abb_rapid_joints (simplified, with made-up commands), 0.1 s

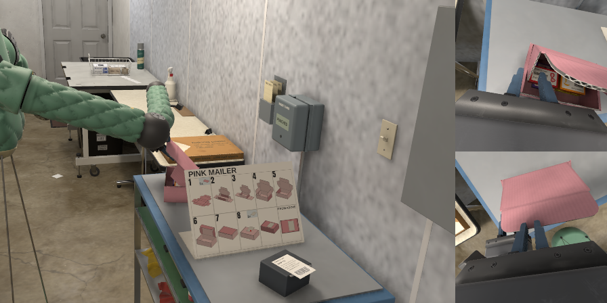R joints 70 1 -85 87 56 -95 94, 720 277 240, 23 -5 -97, -18 -98 0, 14. L joints 15 53 -34 114 24 -51 41, 755 342 134, 73 -14 -67, -15 -99 4, 30. Torso joints 858. Base. Camera 401 -1734 893, 27 91 -33, 96 -26 6
T_ROB_R: MoveAbsJ [70.3,0.7,-84.7,87.1,55.8,-94.8,94.4], v10, fine, tool0;
T_ROB_R: g_MoveTo 14.0;
T_ROB_L: MoveAbsJ [15.0,52.7,-34.0,114.0,23.8,-51.2,41.2], v10, fine, tool0;
T_ROB_L: g_MoveTo 30.0;
Set_torso [858.3];
Set_base [0.0,0.0,0.0];

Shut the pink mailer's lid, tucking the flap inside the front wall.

T_ROB_R: MoveAbsJ [70.3,0.7,-84.9,87.1,55.6,-94.7,94.4], v10, fine, tool0;
T_ROB_R: g_MoveTo 14.2;
T_ROB_L: MoveAbsJ [16.2,57.3,-33.8,116.1,33.4,-53.2,39.6], v300, fine, tool0;
Set_base [0.2,0.0,-0.1];
